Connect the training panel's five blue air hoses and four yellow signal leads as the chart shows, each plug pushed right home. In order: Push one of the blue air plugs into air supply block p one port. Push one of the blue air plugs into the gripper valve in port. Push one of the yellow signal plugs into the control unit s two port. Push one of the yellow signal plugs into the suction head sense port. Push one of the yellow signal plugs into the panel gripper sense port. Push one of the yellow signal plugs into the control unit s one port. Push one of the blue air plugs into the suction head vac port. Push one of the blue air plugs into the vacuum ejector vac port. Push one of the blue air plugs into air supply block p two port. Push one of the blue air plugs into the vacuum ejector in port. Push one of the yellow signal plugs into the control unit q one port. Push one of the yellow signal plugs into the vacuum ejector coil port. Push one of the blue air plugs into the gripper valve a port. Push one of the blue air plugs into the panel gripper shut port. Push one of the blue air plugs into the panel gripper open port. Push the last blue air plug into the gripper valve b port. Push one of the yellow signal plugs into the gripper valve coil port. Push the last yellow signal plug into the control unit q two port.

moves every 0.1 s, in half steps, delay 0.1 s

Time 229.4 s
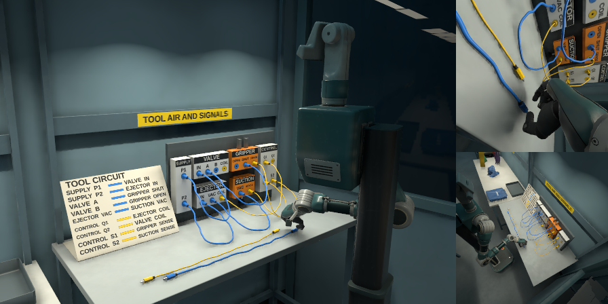C512 R572659619538583542432494573014t517527607i517567608m506543574r490540566l478539559e643611542

R493520493508498491500e498504513
R497526498e497502505
R499524497501500498500e496502499
R499518497
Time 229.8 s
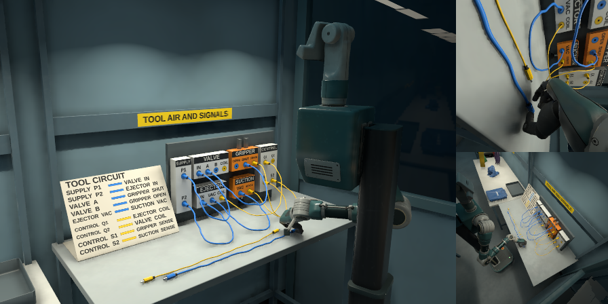C512 R572663619543578546432494573014t517527607i517567608m506543574r490540566l478539559e642612544

R499512497
hold
hold
R500502500t502502500i500497499
R500500500t502504500i501494499
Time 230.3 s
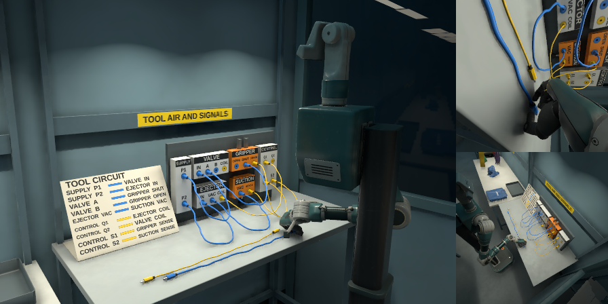C512 R572665618543578546432494573013t515527606i517567608m506543574r490540566l478539559e642612544

Ri501495500
R498498499i501495500
Rt501502500i500495500
Rt501502500i500495500
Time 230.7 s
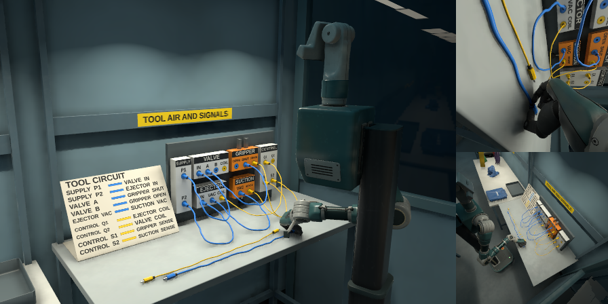C512 R572664618543578546432494573006t517531606i518561608m506543574r490540566l478539559e642612544

Rt500503500i500495500
Rt500503500i500497500
Rt501503499i501496498
Rt501510495i502489493m500501498r500500497l501500498
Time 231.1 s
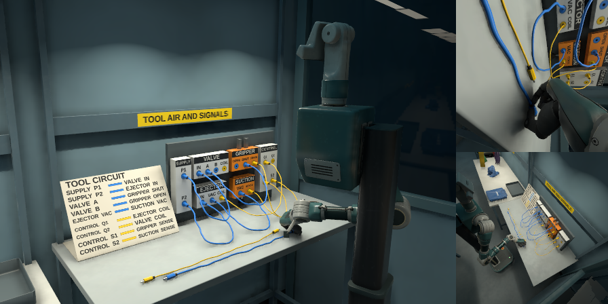C512 R572664618543578546432494573003t517533606i518558609m506543574r490540566l478539559e642612544

R500488500t502517490i504483488m501500497
R498466499t502514492i503486490m500500497r500500497l501500497
R491442503499492497500t501509495i502490494m500500497r500500497
R481422511497478493500t501507496i502491495m500500497r500500497l501500498
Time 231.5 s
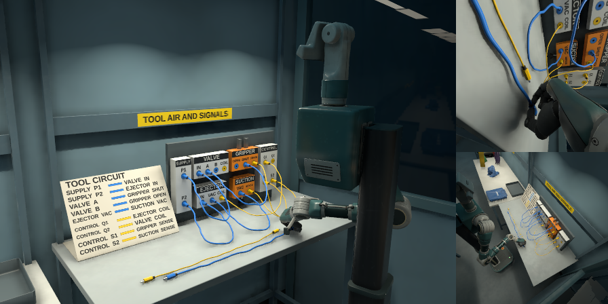C512 R571660618543578546431494573002t518534606i519558608m506543570r490540563l479539556e642612544

R467412521497464491500m500500497r500500497l500500498e527486583
R456414526496452485500m500500497r500500497l500500498
R449418533495446482500t501509495i501489493m500500497l500500498
R443422539494444484500t501511494i501487492m500500497r500501498l500501498
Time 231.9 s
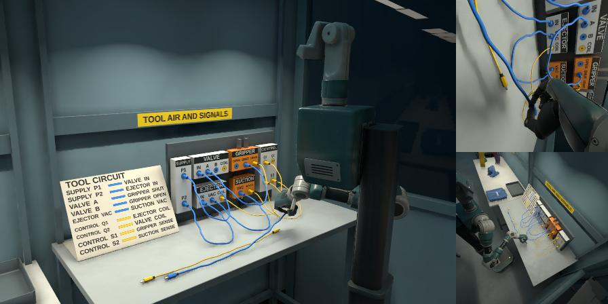C512 R564642623535575556413503550002t518534606i520558608m506543566r490540559l479540554e647609559

R439426546494444484500t501513493i502486491m500501498r500501498
R434432552494444484500t501515491i502484489m500501498l500501499
R429434561494444484500t502517490i500483488r499501499l500501499
R426438568493444486500t503518489i502482487m500501499
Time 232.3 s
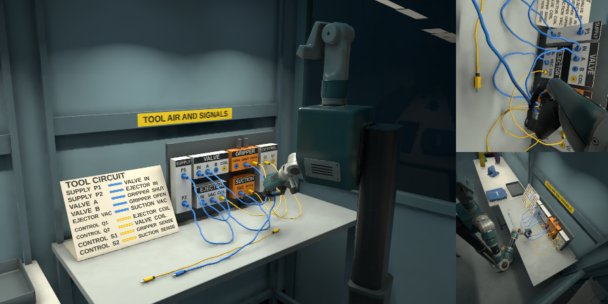C512 R550626634519574564402516510002t517534606i520558608m506544563r490541557l479541552e645601589

R426444571493444486500r500501499l500501499
R431450572494444487500r500502499
R435458572494444487500
R440470573493446486500e435468555
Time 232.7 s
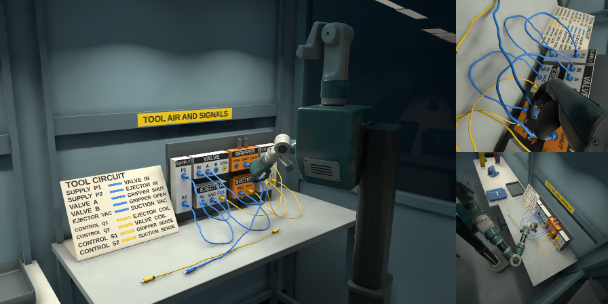C512 R534615649501575566409528469003t519534606i518558608m506545563r490543556l478542551e635587614

R444482573493454488500
R448490571496466492500
R459494562501480496500
R471498543501492498500
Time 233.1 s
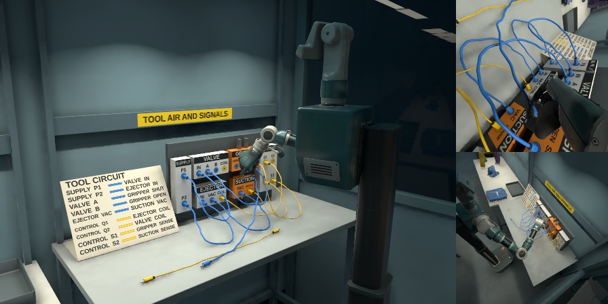C512 R522612665489578561425533443003t519534607i518558608m506545563r490543556l478542551e620582623

R485500526500498500500
R492498512t500517489i504483488
R498498503t499512493i503487492m500500499r500501499
Rt499508495i502491495l500500499
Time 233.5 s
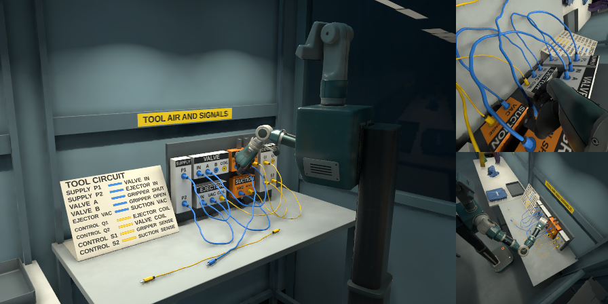C512 R519612671488578561426534441003t519534607i518558608m506545563r490543556l478542551e613582625

Rt499507495
R499498497
Rm500500501r500499500l500500501
hold
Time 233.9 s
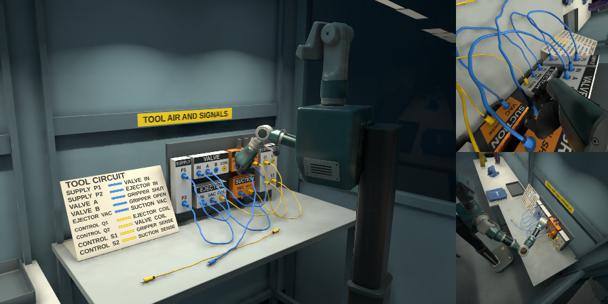C512 R519612671488578561426534442003t519534606i519558608m506545562r490544555l478542550e612582625

hold
R502496494
hold
R503498495
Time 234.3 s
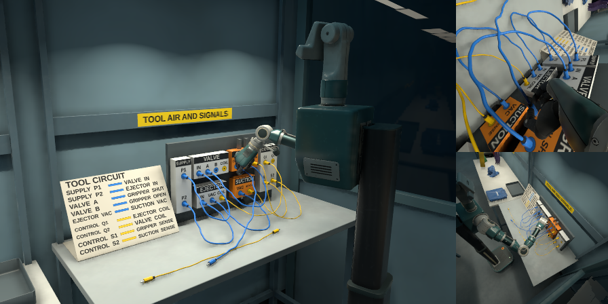C512 R519612671488578561426534442003t519534606i519558608m506545563r490543555l478542551e613582625

hold
hold
hold
hold
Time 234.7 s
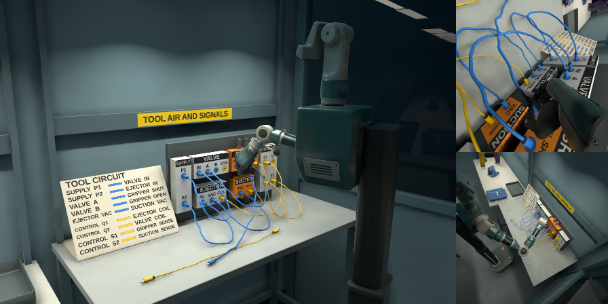C512 R519612671488578561426534442003t518534606i519558608m506545563r490543555l478542551e613582625

hold
hold
hold
hold
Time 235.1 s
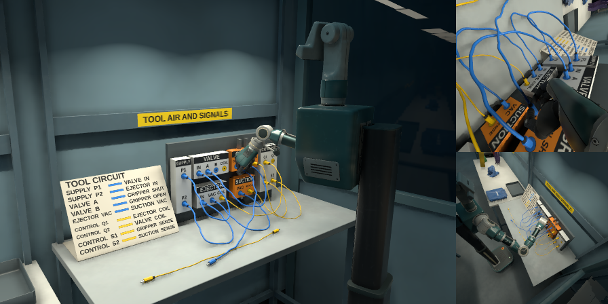C512 R519612671488578561426534442003t518534606i519558608m506545563r490543555l478542551e613582625

hold
hold
hold
hold
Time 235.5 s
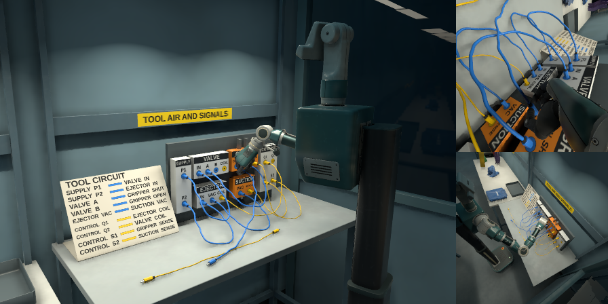C512 R519612671488578561426534442003t518534606i519558608m506545563r490543555l478542551e613582625

hold
hold
hold
hold
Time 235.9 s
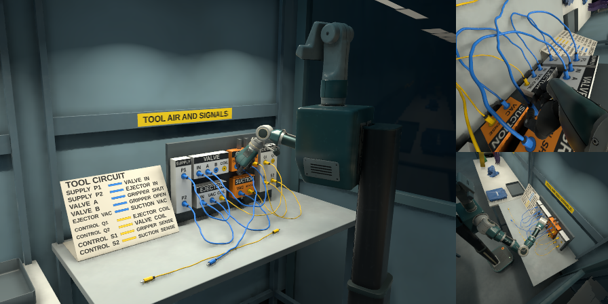C512 R519612671488578561426534442003t518534606i519558608m506545563r490543555l478542551e613582625

hold
R496492502497498498500
R491488506495498497500
R488486507493498496500
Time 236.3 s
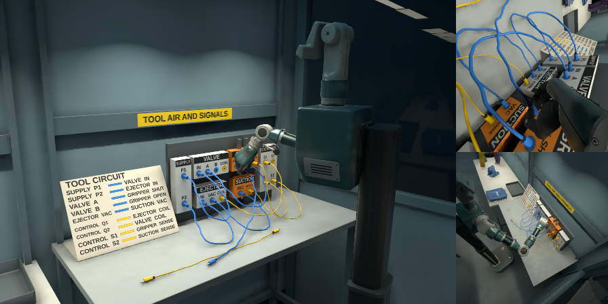C512 R519611672488579560427533441003t518534606i519558608m506545563r490543555l478542551e612582625

R489486505494498494500
R491488506
R494494506
R495498504
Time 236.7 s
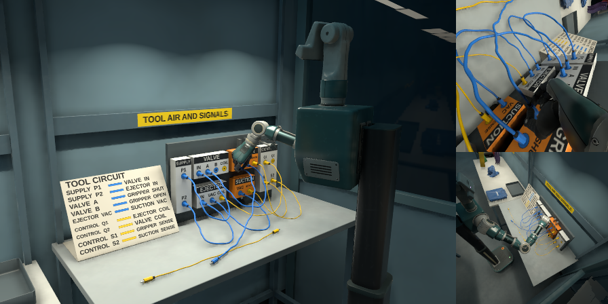C512 R517609673490581557428534439003t518534606i519558608m506545563r490543555l478542551e607580627

R496498502502500501500
R496494502507498507500
R496492499512494511500
R498492499509496508500t498508495i501490493l501500500
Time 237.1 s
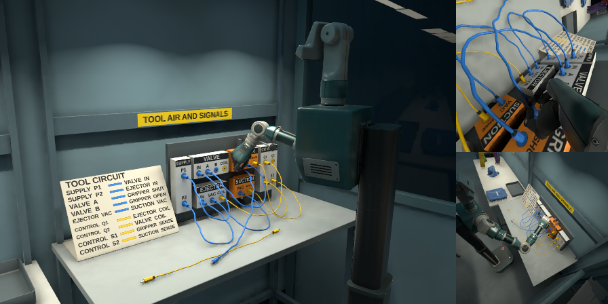C512 R516609675487579559428533439003t519534606i519558608m506545563r490543555l478542551e606581627

R498496499505498503500t499510494i502488492
Rt499512493i503486491
Rt499514492i503484490
Rt500516490i503483488
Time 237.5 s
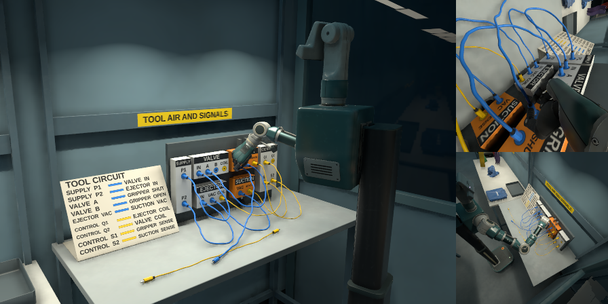C512 R515608675484577562428534439003t519534606i519558608m506545563r490543555l478542551e608581626

R498498499504498505500t500518489i503481487
R498496499516492515500i503479486
R497496501523490520500t501520488
R496494507519492515500
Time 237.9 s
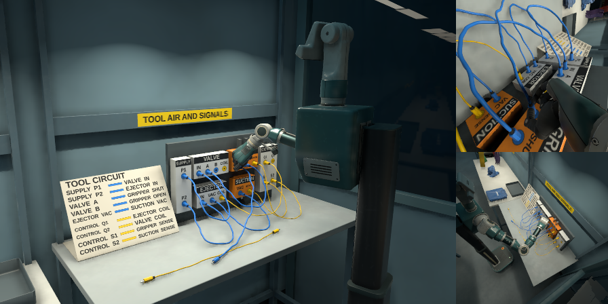C512 R515608675477571566428533439003t518534606i519558608m506545563r490543555l478542551e611582626

R491494511509496508500
R487494516505498503500
R486494517
hold
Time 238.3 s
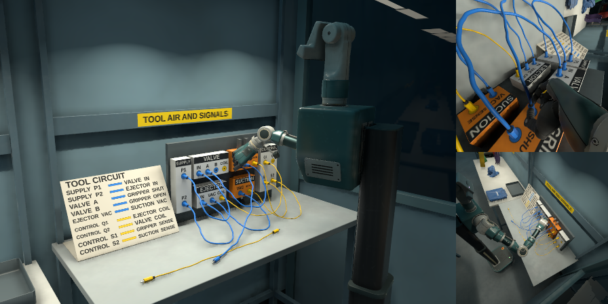C512 R514607677471565570428534439003t519534606i519558608m506545563r490543555l478542551e613583624

hold
R503498499
R509498489
R509500487
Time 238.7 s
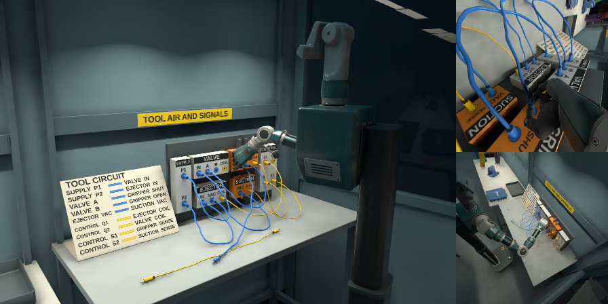C512 R514607677471565570428534439003t519534606i519558609m506545563r490543555l478542551e613583624

hold
hold
hold
R504496491
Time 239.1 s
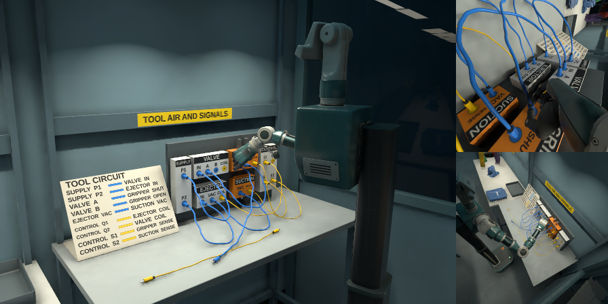C512 R514608676471565570428534439002t517534607i519558609m506545563r490543555l478542551e615583624

hold
hold
hold
Rt502518489i504481486
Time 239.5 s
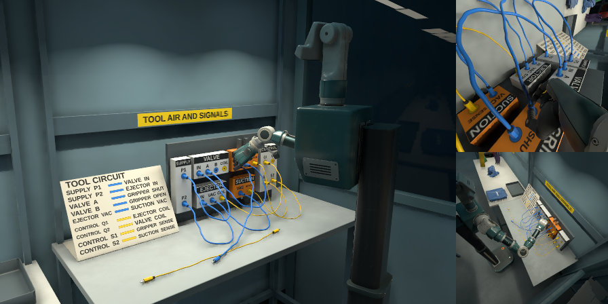C512 R514607676471565570428534439002t517534607i519558610m506545563r490543555l478542551e615583624

R503498492t501509495i502490494
R502498494t501500500i501500500
R503494492t500499500i500501500
R512480482t500498500i499502500
R520466466496504499500t500497499i499502499
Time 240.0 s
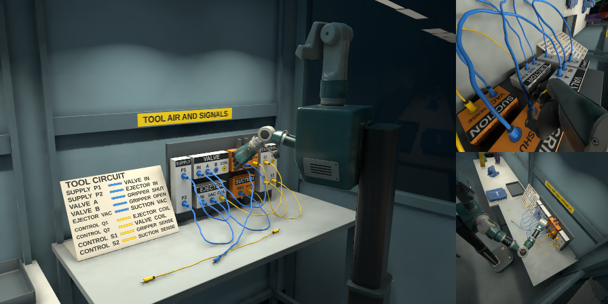C512 R514607676471565570428534439004t517533607i519559610m506545563r490543555l478542551e615583624

R520464434483514503500t500496500i499504499m500500501r500500501l500500501
R514474403470526506500t500492502i499509499m500499505r500498504l500498504
R502496384460534507500t500495500i499507499m500498507r500497505l500499503
R492518377457538507500t500498499m500498508r500498506l501498505e498542474
